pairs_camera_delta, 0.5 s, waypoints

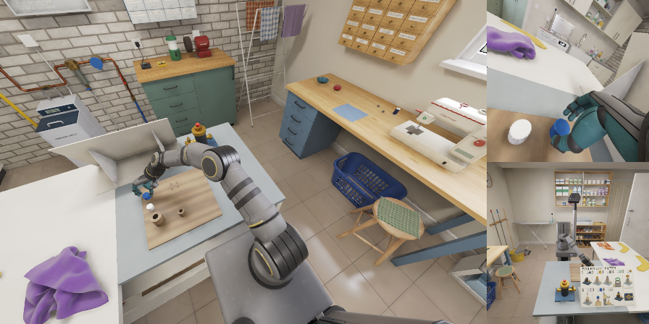R -437 143 738, -9 81 57, -100 -9 -3, 37, tips 13 15 104, 18 65 105, 3 65 105. Base. Head -26 50. Camera 695, 0 -64 -77

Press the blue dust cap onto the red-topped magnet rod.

position x=+0 y=+5 z=+6 rotation rx=+0.0 ry=+0.0 rz=+0.2 grip=-15 thumb thumb_x=+0 thumb_y=+7 thumb_z=+1 index index_x=+0 index_y=-8 index_z=+0 middle middle_x=+0 middle_y=-9 middle_z=+0 | base forward=+0 left=+0 turn_left=+0.0 | head pan=+0.1 tilt=+0.0
